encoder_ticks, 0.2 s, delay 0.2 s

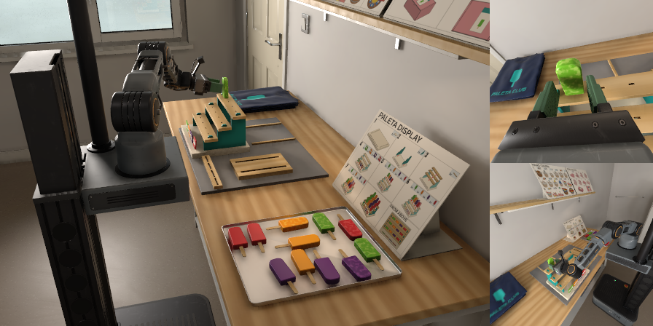R joints -75 69 56 94 -69 121, 400 583 216, 97 1 -25, 1 -100 1, 48. Torso joints 579. Base. Camera 67 -1210 775, 21 87 -45, 97 -25 -1
1197,2830,2680,3116,1262,3427,48,579,0,0,2048

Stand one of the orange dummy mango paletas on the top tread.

1182,2717,2832,3103,1277,3430,48,579,0,0,2048
